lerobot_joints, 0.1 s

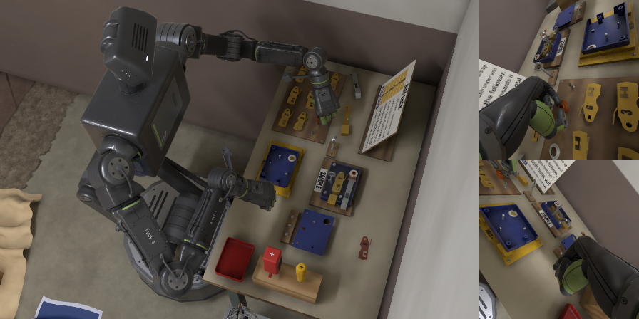R joints 50 36 -78 128 25 -82 62, 375 -44 91, 0 -1 -100, 91 41 -1, 0, tips 21 44 80, 18 47 124, 6 44 74, -10 40 66, -22 39 60. L joints 12 38 -2 91 66 -77 -51, 455 326 23, 0 1 -100, -61 80 1, 2, tips 18 -32 107, 19 -56 108, 6 -43 72, -10 -40 63, -21 -39 57. Torso joints 442. Base. Camera 669 -725 1755, -22 42 -88, 94 33 -7
{"right_j1.pos": 50.5, "right_j2.pos": 35.8, "right_j3.pos": -78.2, "right_j4.pos": 128.3, "right_j5.pos": 24.8, "right_j6.pos": -81.6, "right_j7.pos": 62.0, "right_grip.pos": 0, "right_thumb_x.pos": 21.2, "right_thumb_y.pos": 44.3, "right_thumb_z.pos": 80.5, "right_index_x.pos": 17.8, "right_index_y.pos": 46.6, "right_index_z.pos": 124.1, "right_middle_x.pos": 6.0, "right_middle_y.pos": 43.8, "right_middle_z.pos": 74.4, "right_ring_x.pos": -9.9, "right_ring_y.pos": 40.1, "right_ring_z.pos": 66.5, "right_little_x.pos": -22.1, "right_little_y.pos": 38.6, "right_little_z.pos": 59.6, "left_j1.pos": 12.0, "left_j2.pos": 38.0, "left_j3.pos": -2.2, "left_j4.pos": 90.5, "left_j5.pos": 66.4, "left_j6.pos": -77.3, "left_j7.pos": -51.2, "left_grip.pos": 2, "left_thumb_x.pos": 18.3, "left_thumb_y.pos": -32.1, "left_thumb_z.pos": 106.9, "left_index_x.pos": 18.8, "left_index_y.pos": -55.5, "left_index_z.pos": 108.4, "left_middle_x.pos": 6.3, "left_middle_y.pos": -43.3, "left_middle_z.pos": 71.8, "left_ring_x.pos": -9.9, "left_ring_y.pos": -40.1, "left_ring_z.pos": 63.4, "left_little_x.pos": -21.1, "left_little_y.pos": -39.4, "left_little_z.pos": 57.1, "t1.pos": 442.0, "forward.pos": 0.0, "left.pos": 0.0, "turn_left.pos": 0.0}

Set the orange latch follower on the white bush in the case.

{"right_j1.pos": 50.5, "right_j2.pos": 35.9, "right_j3.pos": -78.2, "right_j4.pos": 128.3, "right_j5.pos": 24.8, "right_j6.pos": -81.6, "right_j7.pos": 62.1, "right_grip.pos": 0, "right_thumb_x.pos": 21.1, "right_thumb_y.pos": 44.5, "right_thumb_z.pos": 80.5, "right_index_x.pos": 17.6, "right_index_y.pos": 47.6, "right_index_z.pos": 125.0, "right_middle_x.pos": 6.0, "right_middle_y.pos": 43.8, "right_middle_z.pos": 74.3, "right_ring_x.pos": -10.0, "right_ring_y.pos": 40.2, "right_ring_z.pos": 66.6, "right_little_x.pos": -21.8, "right_little_y.pos": 38.8, "right_little_z.pos": 59.6, "left_j1.pos": 12.3, "left_j2.pos": 38.5, "left_j3.pos": -2.1, "left_j4.pos": 92.0, "left_j5.pos": 66.6, "left_j6.pos": -78.3, "left_j7.pos": -49.7, "left_grip.pos": 1, "left_thumb_x.pos": 18.3, "left_thumb_y.pos": -34.8, "left_thumb_z.pos": 104.4, "left_index_x.pos": 19.6, "left_index_y.pos": -49.1, "left_index_z.pos": 105.3, "left_middle_x.pos": 6.3, "left_middle_y.pos": -43.3, "left_middle_z.pos": 68.8, "left_ring_x.pos": -9.9, "left_ring_y.pos": -40.1, "left_ring_z.pos": 60.4, "left_little_x.pos": -20.1, "left_little_y.pos": -39.4, "left_little_z.pos": 55.1, "t1.pos": 442.0, "forward.pos": 0.2, "left.pos": -0.1, "turn_left.pos": 0.0}
